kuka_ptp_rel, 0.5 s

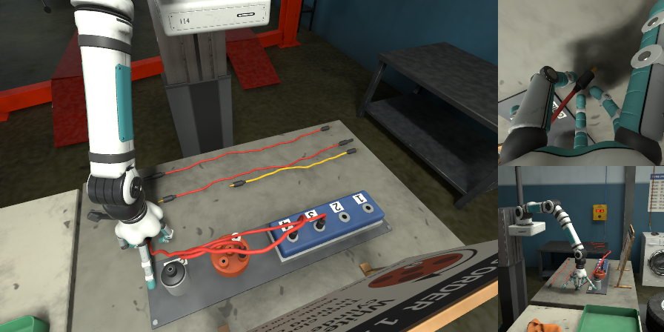R joints 28 75 71 -4 37 -127, 584 -287 28, -6 -1 -100, -21 98 1, 32, tips 0 -24 146, 113 -37 129, 14 19 146, -14 20 147, -112 -37 130. Torso joints 894. Base. Camera 930 -163 637, -61 26 -75, 36 93 2

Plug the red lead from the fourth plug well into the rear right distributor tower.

PTP_REL {A1 0.55, A2 -0.22, A3 0.80, A4 -0.10, A5 -0.60, A6 -0.45}
